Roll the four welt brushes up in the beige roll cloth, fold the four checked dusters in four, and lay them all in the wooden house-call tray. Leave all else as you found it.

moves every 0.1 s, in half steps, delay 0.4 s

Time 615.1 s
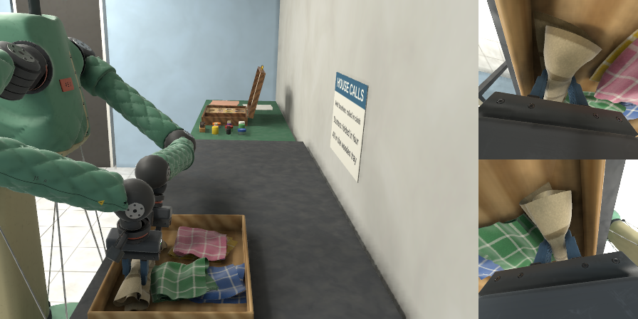C517 R443640464494598517400494499025e337530420 L441643496493596473600507500037e444605636

R495496504501500502511 L497494503500500500505
hold
hold
R497498503 L497496503499500498497
R498498501500500500497
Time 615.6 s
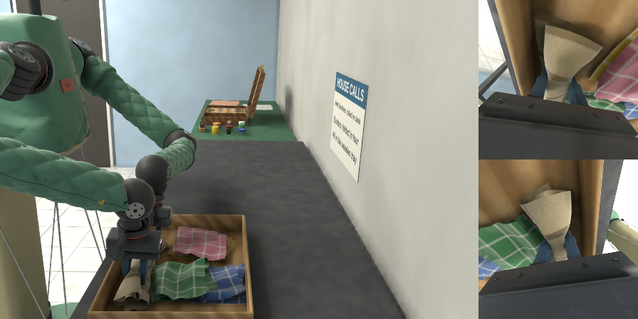C517 R442640464493598517400493499024e337530420 L441642496493596473600507500037e444605637

L500498503500500500497
R497496503499500498496
R497496503499500498514
R497496503500500500521 L497498503500500500520
hold
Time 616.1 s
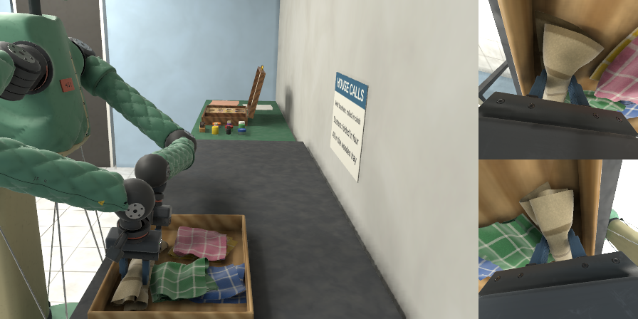C517 R442640464493598518400493499035e337530420 L441642496493596473600507500037e444605637

hold
hold
hold
R500496503
hold
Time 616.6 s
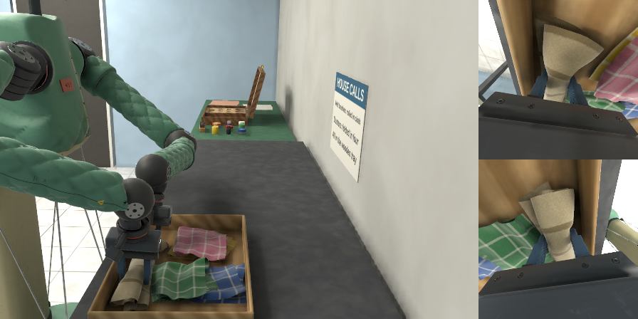C517 R442640464493598518400493499052e337530420 L441642496493596473600507500053e444605637

R498496501 L498496501
R498494501 L498494501500500500504
R498492501 L498492501
R498490501500500500505 L498490501
R498488501 L498486501499500498497
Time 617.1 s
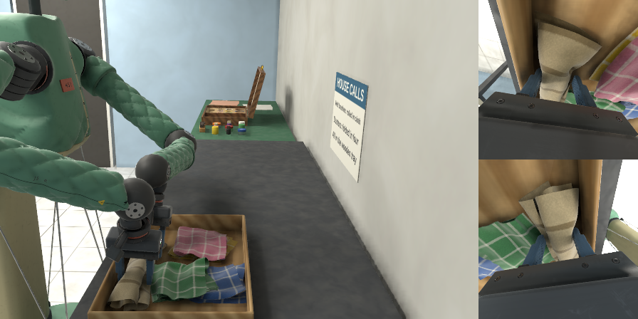C517 R442639464493598518400493499052e337530420 L441642496493596473600507500057e444605637

R500484503 L498480501
R500480503 L500476503e506484489
R500478503 L500474503
R500476503 L500472503
R501474502500500500505 L498470501500500500506
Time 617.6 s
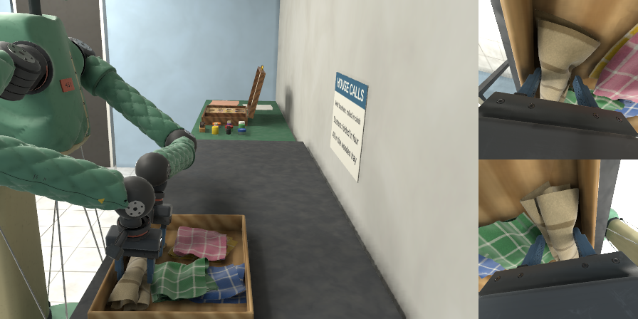C517 R442638464493598518400493499057e336529420 L441640496493596473600507500058e445604637

R501468502 L501464502
R501462502500500500506 L501458502500500500511
R500454503 L501452502
R500452503500500500507e496506498 L500450503500500500505
R498456501 L500456503
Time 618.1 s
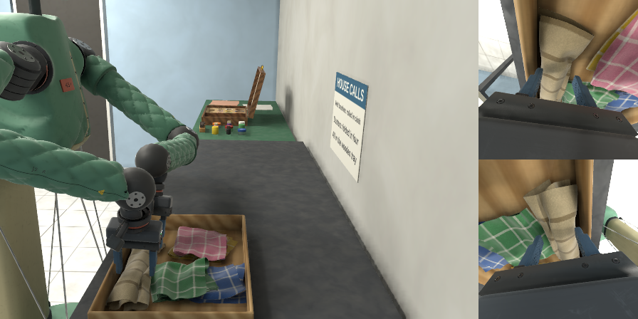C517 R443632464493598518400493499062e335528420 L441634496493596473600507500058e447601636

R501464502 L498466501
R498480501 L498478501
hold
hold
L498498501
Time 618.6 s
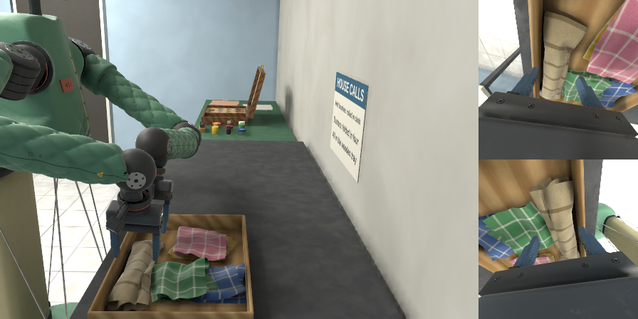C517 R443622464493598518400493499075e332527420 L442623496493596473600507500074e449596635

R497494503499500498511 L497494503500500500512
R497482503 L497478508
R497466503500500500515 L498458515500500500521
R494450502 L498442525
R494444502500500500512 L498434534500500500511
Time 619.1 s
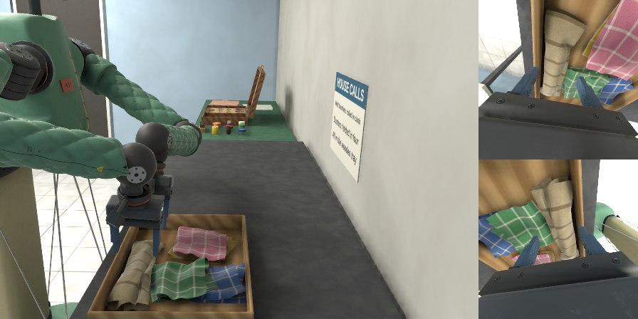C517 R443621464493598518400493499083e332526420 L442621496493596473600507500078e449596635

R494444502 L499436541
R494448502 L498444544
R491454502 L499454551
R491458505499500498500 L500462558502500499500
R490462506499500496500 L501468568
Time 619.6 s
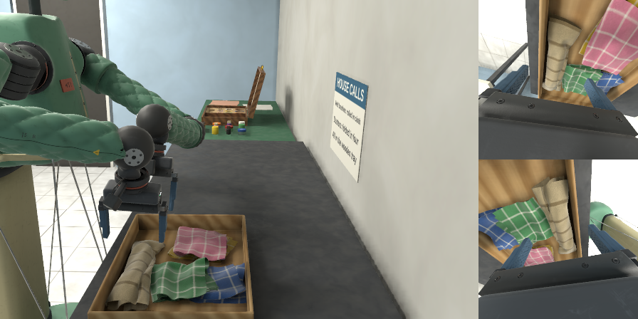C517 R443610464493598518400493499110e328524420 L442608503494596473600507500110e453592639

R488464508499500496500 L500468579503500497500
R486466512499500496500 L502472591505500496500
R488466513498500494500 L502474594503502495500
R488468513498500491500 L503476601505502496500e528464584
R486470515498500491500 L503478604505500496500e535442595
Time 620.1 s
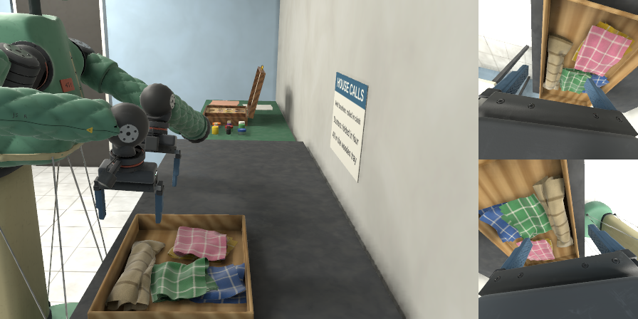C517 R441600465495598517400495499110e323521421 L443598519495596474600506500110e457590651

R486474515499500493500 L502480606505500496500e525454592
R486476515498500494500 L501484605506500498500e508484586
R488478513498500494500 L501488602506500498500e503488582
R488480513498500494500 L500492601e509454596
R488482513499500496500 L499496599504500499500e507452600
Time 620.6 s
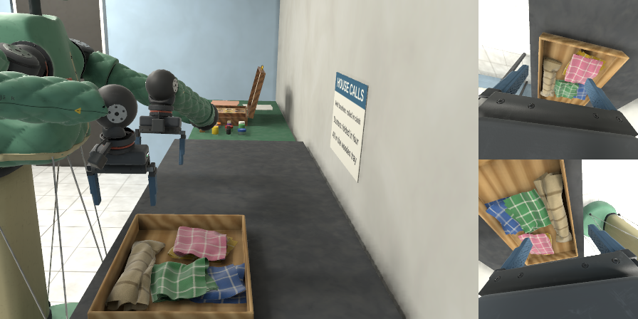C517 R438592468502599515400502499110e317518422 L444593545499597476600501500110e463582675

R488482513499500496500 L500496603506500500500
R488482516499500496500 L498498610
R488482516499500496500 L498498613504500502500
R488484516499500496500 L499498618506500500500
R486486515499500496500 L497498619506500500500
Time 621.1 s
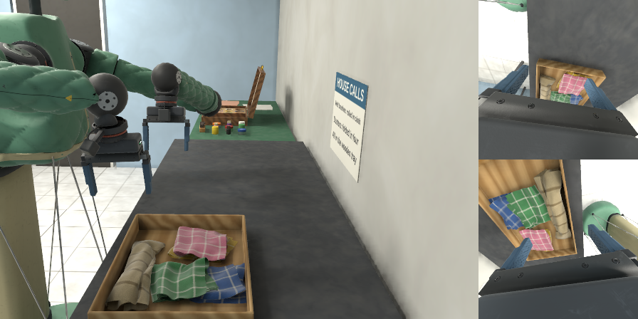C517 R435588471506599513400506499110e313516423 L444591571501598480600499500110e464574701

R486486515 L497498622506500500500
R488486516497500497500 L499498618506500500500
R489488515499500496500e503506500 L499498615506500500500
R489488515e502508499 L498498610506500500500
R489490515500500497500e502506499 L497498600506500500500
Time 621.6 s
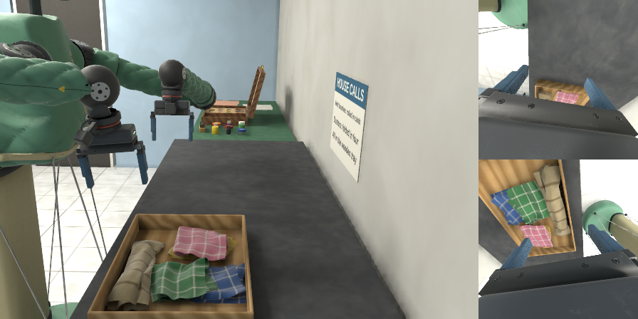C517 R432584475510599512401510500110e309514424 L444591601500599484600500500110e455573730

R491490514497500497500 L499498594
R492492512 L499498581504500502500
R492492509499500498500 L499496569
R494494508 L498498552503500500500
L499498538
